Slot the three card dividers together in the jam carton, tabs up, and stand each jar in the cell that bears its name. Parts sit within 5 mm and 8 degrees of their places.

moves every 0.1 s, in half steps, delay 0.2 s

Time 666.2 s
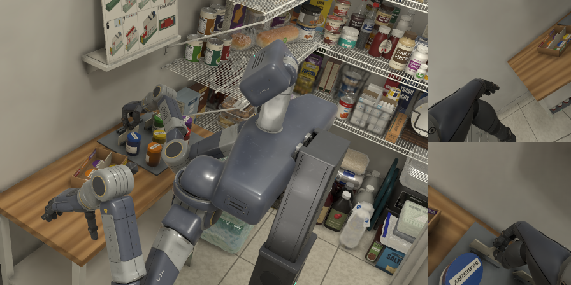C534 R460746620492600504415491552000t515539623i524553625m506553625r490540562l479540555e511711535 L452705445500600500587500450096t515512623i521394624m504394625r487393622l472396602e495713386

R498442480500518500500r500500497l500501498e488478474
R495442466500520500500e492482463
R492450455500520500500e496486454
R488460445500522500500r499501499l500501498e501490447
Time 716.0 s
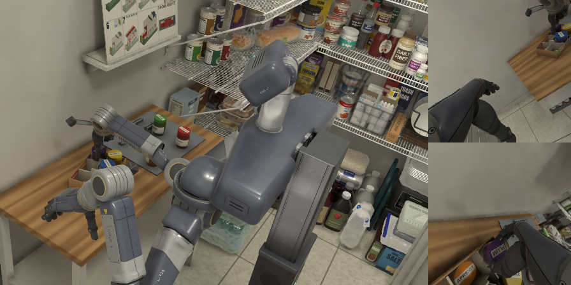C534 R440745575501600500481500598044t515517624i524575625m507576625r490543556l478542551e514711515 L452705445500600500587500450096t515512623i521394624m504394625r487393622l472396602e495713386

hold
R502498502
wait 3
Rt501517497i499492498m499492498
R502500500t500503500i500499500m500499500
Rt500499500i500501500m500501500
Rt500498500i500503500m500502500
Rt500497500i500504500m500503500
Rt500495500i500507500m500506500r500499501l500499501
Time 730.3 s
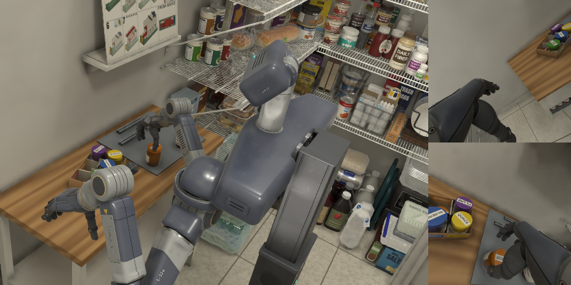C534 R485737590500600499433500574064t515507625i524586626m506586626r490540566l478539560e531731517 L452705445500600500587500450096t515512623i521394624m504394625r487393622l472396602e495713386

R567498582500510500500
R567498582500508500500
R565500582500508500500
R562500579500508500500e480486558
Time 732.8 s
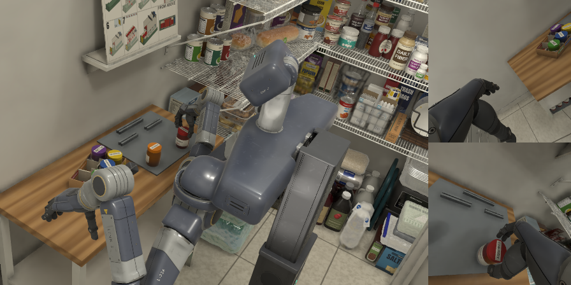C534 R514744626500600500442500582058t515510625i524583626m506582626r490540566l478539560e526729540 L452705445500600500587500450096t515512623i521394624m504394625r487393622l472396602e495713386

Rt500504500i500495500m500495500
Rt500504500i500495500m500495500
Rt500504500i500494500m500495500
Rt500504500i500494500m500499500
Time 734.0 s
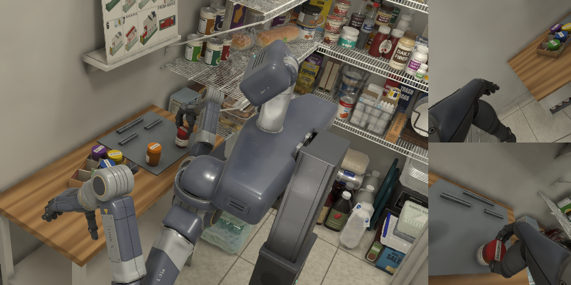C534 R514743626500600500442501582044t515516624i524575625m506575625r491540562l479539556e526729540 L452705445500600500587500450096t515512623i521394624m504394625r487393622l472396602e495713386

R481436478e469470500
R471444469r499500497l500501498e475476489
R461454459e483484477
R452462449e487488466
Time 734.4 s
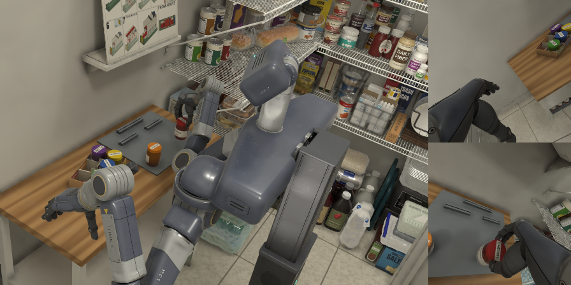C534 R509729622500600500442500582044t515516624i525575625m506575625r491540559l479540554e520722541 L452705445500600500587500450096t515512623i521394624m504394625r487393622l472396602e495713386

R442470439r500501499l500501498e490494453
R434476430e496498446
R426484424e502500442
R424492422r500501499e506502441
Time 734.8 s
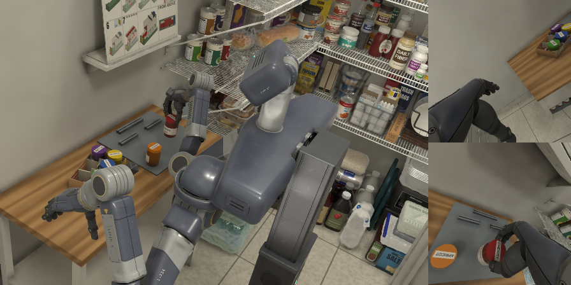C534 R498723611500600500442500582044t515516624i525575625m506575625r490540557l478541552e518721535 L452705445500600500587500450096t515512623i521394624m504394625r487393622l472396602e495713386

R424496422e509502445
R426498422e510500451
R426498422r500502499e507496456
R424498422e504492460
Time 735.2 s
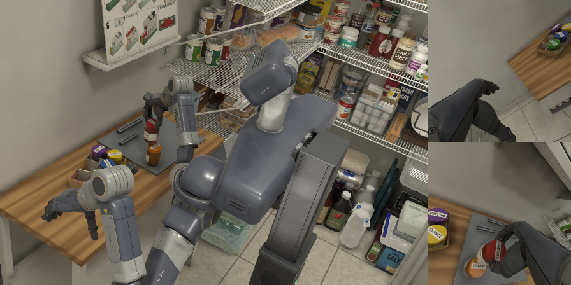C534 R479721591500600500442500582044t515516624i525575625m506575625r490541556l478541551e520721520 L452705445500600500587500450096t515512623i521394624m504394625r487393622l472396602e495713386

R424498422e503488465
R424498422e499486467
R426496422e496482470
R426496424e493478475
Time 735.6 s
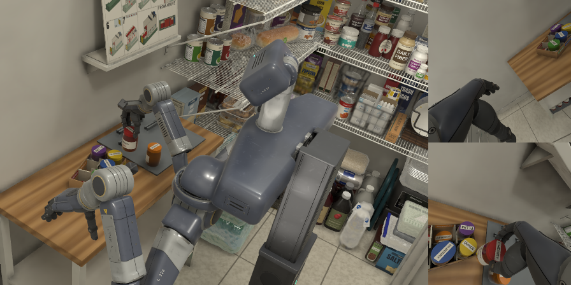C534 R464722576501600500442500582044t515516624i525575625m506575625r490543556l478541551e521720514 L452705445500600500587500450096t515512623i521394624m504394625r487393622l472396602e495713386

R424496424e489474478
R426498422e486470481
R429498425e484468483
R437498434e483466487
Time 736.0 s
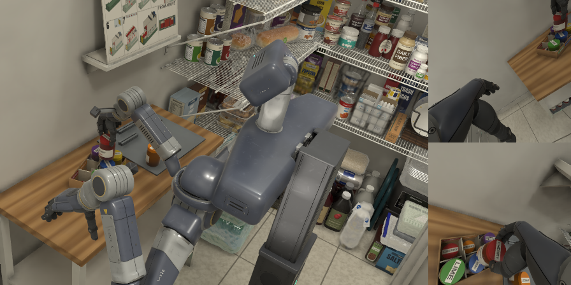C534 R445722557501600500442500582044t515516624i525575625m506575625r490543556l478541551e518714507 L452705445500600500587500450096t515512623i521394624m504394625r487393622l472396602e495713386

R452502449
R470508468
R486508485
hold
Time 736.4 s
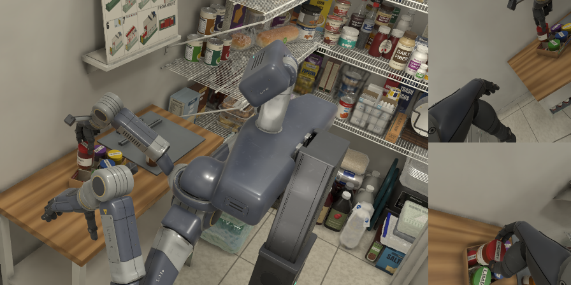C534 R434722546501600500442500582044t515516624i525575625m506575625r490543556l478541551e516709505 L452705444500600500587500450096t515512623i521394624m504394625r487393622l472396602e494713386

R502498502
hold
hold
hold
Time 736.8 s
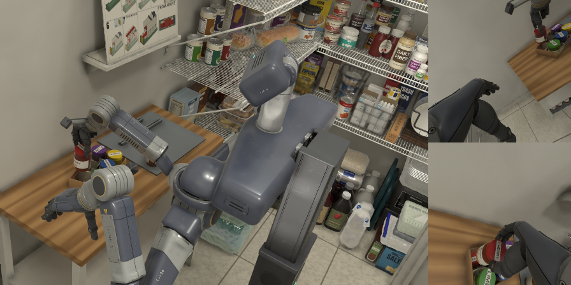C534 R433723545500600500442500582044t515516624i525575625m506575625r490543556l478541551e515708505 L452705445500600500587500450096t515512623i521394624m504394625r487393622l472396602e494713386

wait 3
R504514501500500498500
R502532502
R502536502500500498500
R502530502
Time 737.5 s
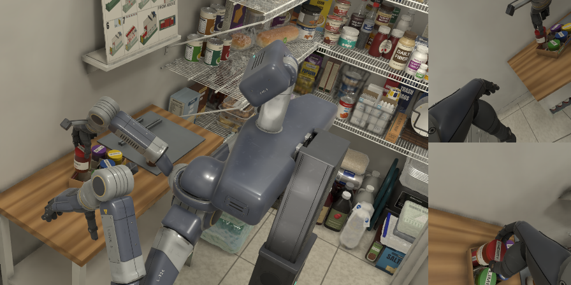C534 R433727545501600500442501582044t515516624i525575625m506575625r490543556l478541551e516710505 L452705445500600500587500450096t515512623i521394624m504394625r487393622l472396602e494713386

R504528501
R504528499
R502534500
R502542502
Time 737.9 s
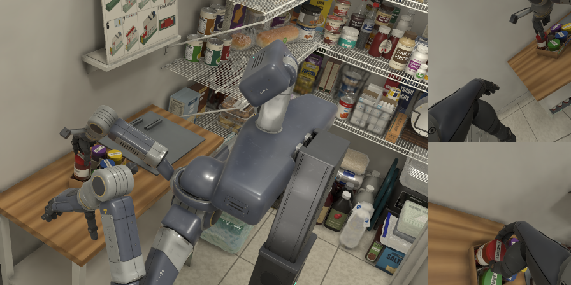C534 R433733545502600500442501582044t515516624i525575625m506575625r490543556l478541551e517712506 L452705445500600500587500450096t515512623i521394624m504394625r487393622l472396602e494713386

R503538503
R504528501
R502518500
R502514500
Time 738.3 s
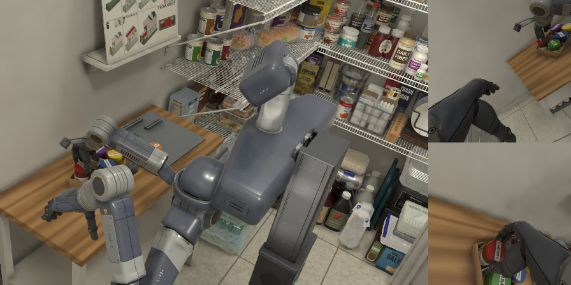C534 R433743545502600500442501582044t515516624i525575625m506575625r490543556l478541551e520716507 L452705445500600500587500450096t515512623i521394624m504394625r487393622l472396602e494713386

R502506502
R504500501
hold
hold
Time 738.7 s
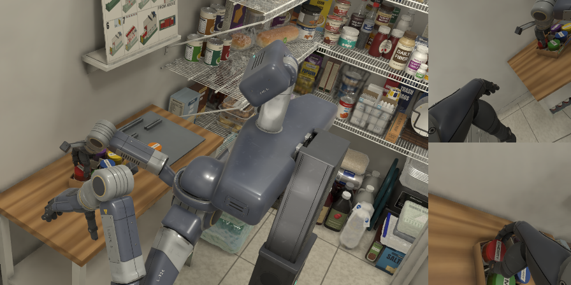C534 R433745545502600500442501582044t515516624i525575625m506575625r490543556l478541551e521717508 L452705444500600500587500450096t515512623i521394624m504394625r487393622l472396602e494713386

R502500502t501521496i498490499m500490498
Rt500507499i499497499m500497499
Rt500499500i500501500m500501500
Rt500498500i500502500m500502500
Rt500497500i500503500m500503500
Rt500496500i500504500m500504500
Rt500492500i500508500m500509500r500498504l500500503
Rt500495500i500507500r500499504l500499503
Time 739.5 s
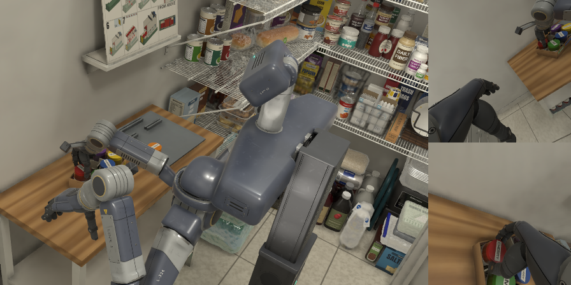C534 R433745545502600500442501582052t515512625i524578625m506579625r490543556l478541551e521717508 L452705445500600500587500450096t515512623i521394624m504394625r487393622l472396602e494713386

Rr500498507l501498506
hold
R504496499i499501500r500500504l500500503
R504482499r500500502l500500502
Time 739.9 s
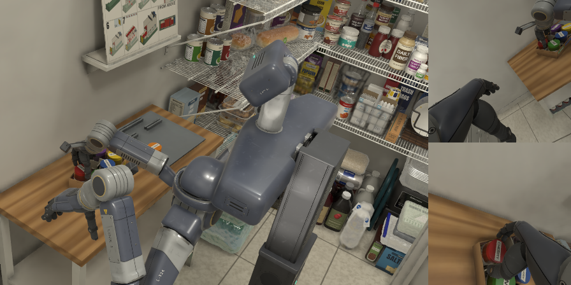C534 R433745545502600500442501582063t515507625i524585625m506586625r490541562l479540556e521717508 L452705445500600500587500450096t515512623i521394624m504394625r487393622l472396602e494713386

R505468503t500501500r500500502l500500502
R517464515e498492492
R537470527
R556480543r500500501
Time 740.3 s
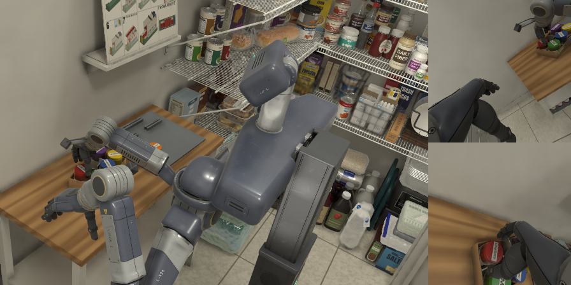C534 R434740546502600500442501582063t515508624i523586625m506586625r490541565l478539559e520716507 L452705444500600500587500450096t515512623i521394624m504394625r487393622l472396602e494713386

R572490558
R579498565500500502500
R579500565
R579500563
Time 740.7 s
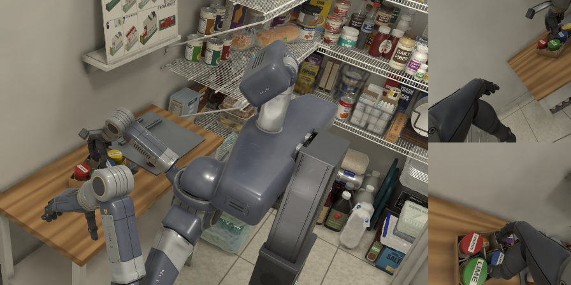C534 R446737556501600499442501582063t515508624i523586625m506586625r490541566l479539559e524721507 L452705445500600500587500450096t515512623i521394624m504394625r487393622l472396602e494713386

R579498563e523524513
R581500564e521522514
R581500564e520522518
R579500565500500500500e517522523
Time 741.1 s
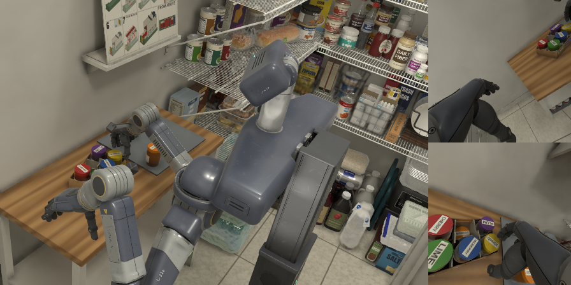C534 R463737569500600500442500582063t515508624i523586625m506586625r490541566l479539559e530728510 L452705445501600500587500450096t515512623i521394624m504394625r487393622l472396602e495713386

R577498563500500502500e513518524
R572500558e509514523
R562500550
R546498535
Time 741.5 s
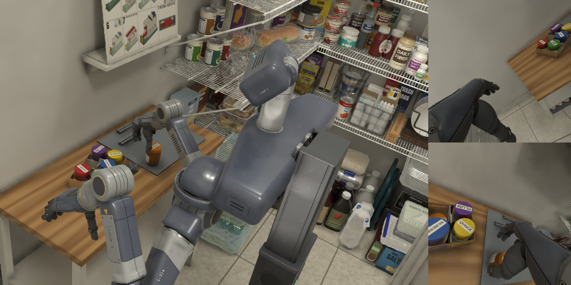C534 R479737583500600500442500582063t515508624i523586625m506586625r490541566l479539559e534733515 L452705445500600500587500450096t515512623i521394624m504394625r487393622l472396602e495713386

R532500524
R515500513
hold
R502498500
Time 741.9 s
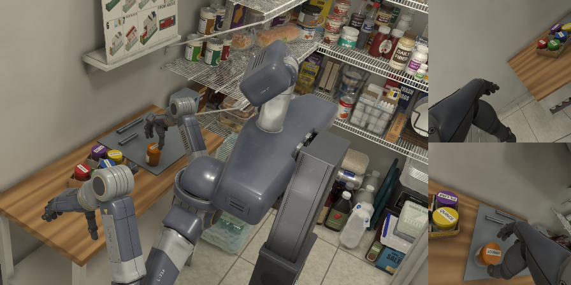C534 R488737590500600500442500582063t515508624i523586625m506586625r490541566l479539559e535734519 L452705445500600500587500450096t515512623i521394624m504394625r487393622l472396602e495713386

hold
hold
hold
R502514502
R504530501
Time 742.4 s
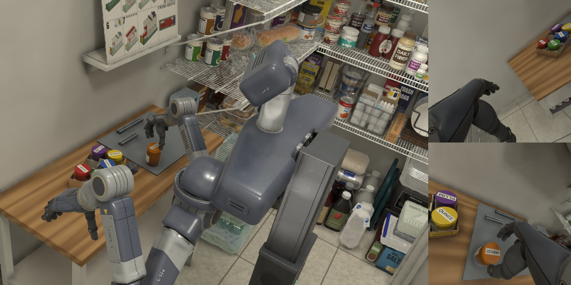C534 R488737590500600500442500582063t515508624i523586625m506586625r490541566l479539559e535734519 L452705445500600500587500450096t515512623i521394624m504394625r487393622l472396602e495713386

R504532501
R502524500
R502514500
hold
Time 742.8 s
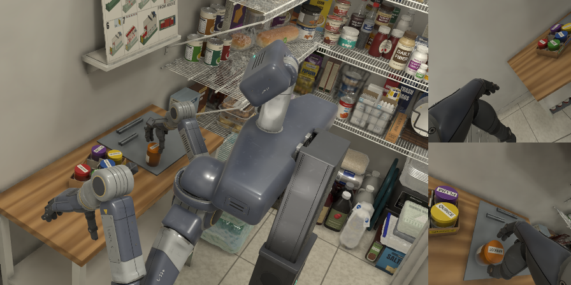C534 R488742590500600500442500582063t515508624i523586625m506586625r490541566l479539559e539737519 L452705445500600500587500450096t515512623i521394624m504394625r487393622l472396602e495713386

hold
hold
Rt500505500i500495500m500495500
hold
Ri500495500m500495500
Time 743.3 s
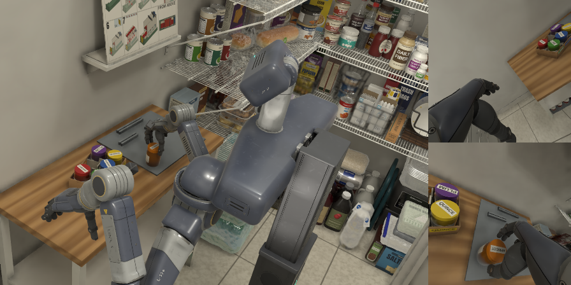C534 R488744590500600500442500582061t515509625i523585625m506585625r490541566l479539559e541738519 L452705445500600500587500450096t515512623i521394624m504394625r487393622l472396602e495713386

Rt500504500i500495500m500495500
Rt500504500i500495500m500495500
Rt500504500i500495500m500495500
Rt500504500i500495500m500495500
